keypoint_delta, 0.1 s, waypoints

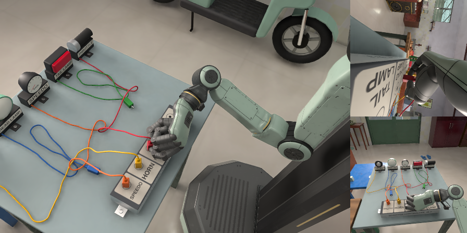R 17 763 403, -84 50 -23, 20 -11 -97, 3, tips 16 40 127, 24 71 132, 8 54 76, -14 52 68. Base. Camera 827, 10 83 55, 99 -13 0

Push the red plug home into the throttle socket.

R496499499501503506503502497t500498500m500500500r500499500 B500500500
